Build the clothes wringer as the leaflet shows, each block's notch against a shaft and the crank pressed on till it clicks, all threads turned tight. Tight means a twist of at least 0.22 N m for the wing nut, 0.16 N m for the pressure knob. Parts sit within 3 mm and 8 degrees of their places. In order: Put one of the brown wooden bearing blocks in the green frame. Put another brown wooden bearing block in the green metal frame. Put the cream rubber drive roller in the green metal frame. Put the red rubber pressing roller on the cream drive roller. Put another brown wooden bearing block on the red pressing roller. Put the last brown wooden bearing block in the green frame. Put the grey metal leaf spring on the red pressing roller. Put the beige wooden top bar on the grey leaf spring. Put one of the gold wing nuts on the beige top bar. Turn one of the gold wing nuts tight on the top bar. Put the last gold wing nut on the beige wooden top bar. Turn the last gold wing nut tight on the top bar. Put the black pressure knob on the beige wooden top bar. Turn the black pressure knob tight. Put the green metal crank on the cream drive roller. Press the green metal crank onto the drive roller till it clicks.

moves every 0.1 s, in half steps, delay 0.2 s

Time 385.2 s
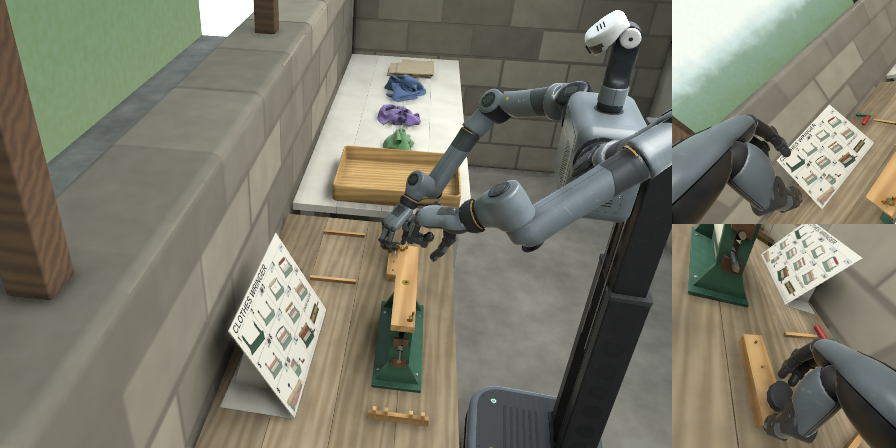C533 R558793676501600499419500441049t517514623i527580625m506580625r487540566e636685717 L550683511475596515585529456026t516482624i526425625m506456575r487460567e662612504

Rt500512500i499489500m500489500
Rt500512500i499488500m500488500
Rt500511500i499488500m500488500
Rt500502499i500498499m500498499
Rt501514496i500494498m500495497r500500498
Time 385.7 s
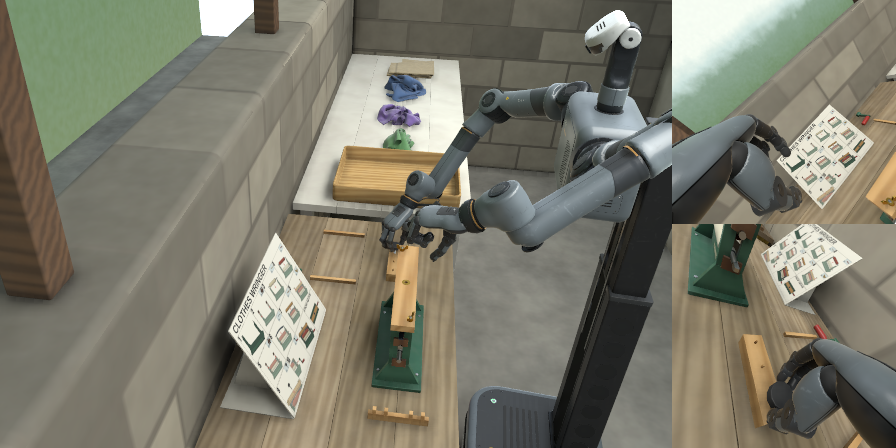C533 R558793676501600499419500441032t517522624i526571625m506570625r487540566e636685717 L550683511475596515585529456026t516482624i526425625m506456575r487460567e662612504

Rt503526492i499491496m500491495r500500497
Rt503528491i499488496m500489495
Rt503528491i499485496m500486495r500500497
Rt503527492r500500497
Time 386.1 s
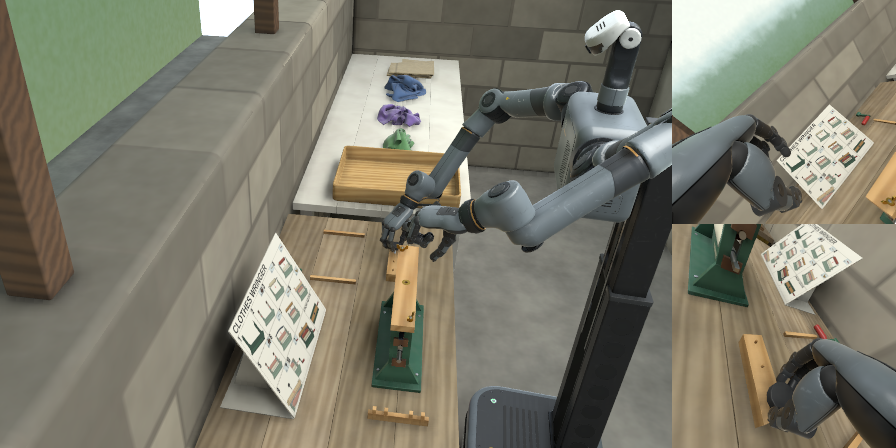C533 R558794676501600499419500441029t517524623i526570624m506569624r487540565e636685717 L550683511475596515585529456026t516482624i526425625m506456575r487460567e662612504

R500496498
R500494498r500500497
R500488500
R500482502
